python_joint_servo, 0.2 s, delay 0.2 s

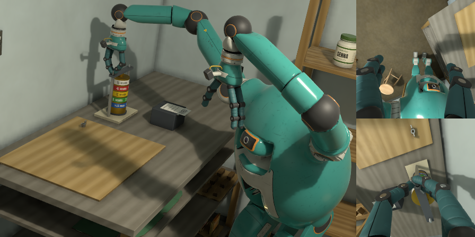R joints 42 128 -50 67 134 -83 35, 313 -706 1022, 0 1 -100, 32 -95 -1, 4, tips 0 -10 144, 12 2 145, -12 19 147. L joints 140 60 -67 90 -57 115 -18, 423 121 1205, 0 0 -100, 0 -100 0, 126, tips 0 75 145, 12 -74 147, -12 -74 147. Torso joints 411. Base. Camera 1377 1223 1774, -55 -74 -39, -83 53 15
right.servo_j([0.733, 2.236, -0.878, 1.164, 2.347, -1.441, 0.609])
right.gripper.move(0.004)
right.move_thumb(0.000, -0.010, 0.144)
right.move_index(0.012, 0.002, 0.145)
right.move_middle(-0.012, 0.019, 0.147)
left.servo_j([2.443, 1.047, -1.163, 1.572, -0.994, 2.006, -0.320])
left.gripper.move(0.126)
left.move_thumb(0.000, 0.075, 0.145)
left.move_index(0.012, -0.074, 0.147)
left.move_middle(-0.012, -0.074, 0.147)
torso.move(0.411)
base.move(0.000, 0.000, 0.000)

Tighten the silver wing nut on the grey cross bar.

right.servo_j([0.766, 2.221, -0.880, 1.151, 2.314, -1.468, 0.419])
right.move_thumb(0.000, -0.011, 0.144)
right.move_index(0.012, 0.003, 0.145)
right.move_middle(-0.012, 0.020, 0.147)
left.servo_j([2.443, 1.047, -1.163, 1.572, -0.993, 2.006, -0.319])
